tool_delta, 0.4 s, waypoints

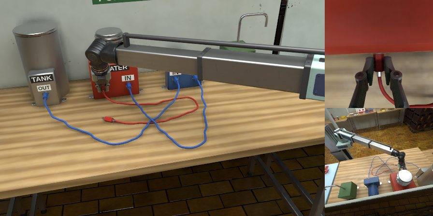R -264 619 1164, -10 89 44, 98 1 21, 18. Base. Camera 684, -1 53 85, 100 2 0

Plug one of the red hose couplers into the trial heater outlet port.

R499501499499500501518 B500500501
